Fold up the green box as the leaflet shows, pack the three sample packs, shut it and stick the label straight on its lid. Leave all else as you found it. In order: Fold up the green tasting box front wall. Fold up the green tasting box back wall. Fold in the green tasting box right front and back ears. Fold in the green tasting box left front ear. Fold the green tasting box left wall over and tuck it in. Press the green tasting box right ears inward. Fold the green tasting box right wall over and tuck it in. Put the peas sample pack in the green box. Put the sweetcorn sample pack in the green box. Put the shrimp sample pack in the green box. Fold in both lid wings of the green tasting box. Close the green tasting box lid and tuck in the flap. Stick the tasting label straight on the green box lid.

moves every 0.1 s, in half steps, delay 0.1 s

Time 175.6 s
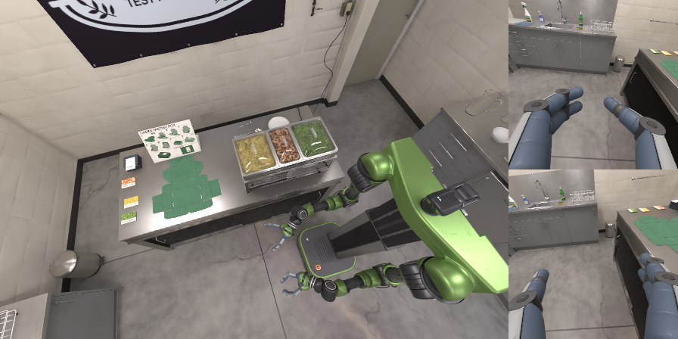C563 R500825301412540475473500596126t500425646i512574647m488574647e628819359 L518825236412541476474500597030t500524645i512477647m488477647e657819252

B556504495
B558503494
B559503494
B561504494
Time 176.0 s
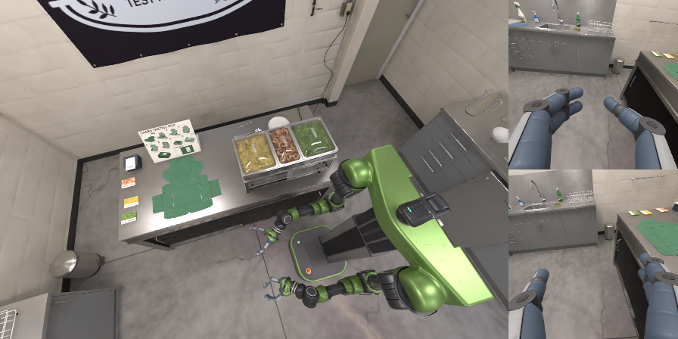C563 R477825296412540477475500597126t500425646i512574647m488574647e605819352 L493825230411541478476500597030t500524645i512477647m488477647e633819244

B562505494
B563504494
B564504494
B564504493
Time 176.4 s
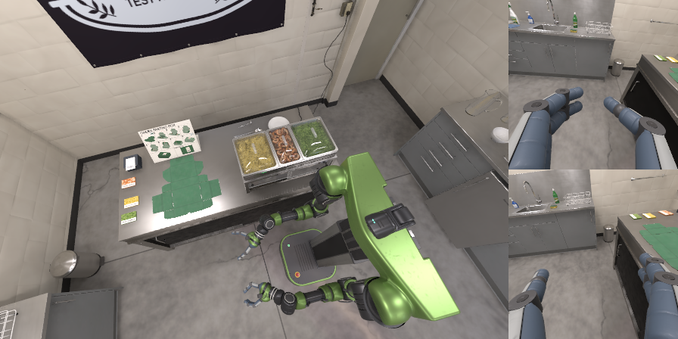C563 R450825290411541479477500597126t500425646i512574647m488574647e580819344 L466825224411541479477500597030t500524645i512477647m488477647e606819235

B564504493
B564504494
B564504494
B562504494
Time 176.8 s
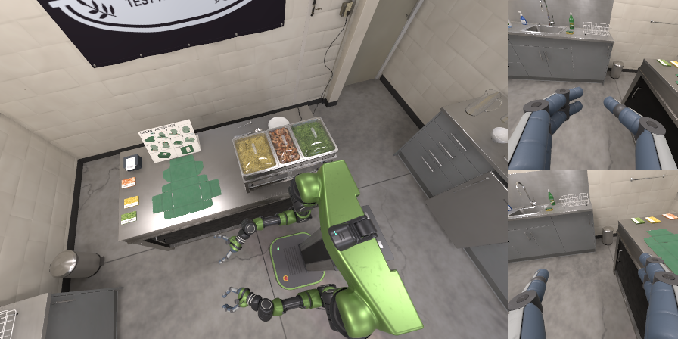C563 R423825285411541480478500598126t500425646i512574647m488574647e554819336 L437825219411541481479500598030t500524645i512477647m488477647e578819227

B561504494
B560504494
B559504494
B557504494
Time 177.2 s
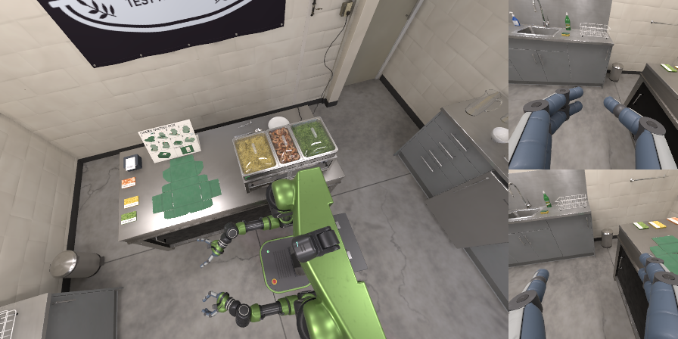C563 R397825280410541482480500598126t500425646i512574647m488574647e529819329 L410825214410541483481500598030t500524645i512477647m488477647e551819219

B555504495
B552503495
B549503495
B546503495
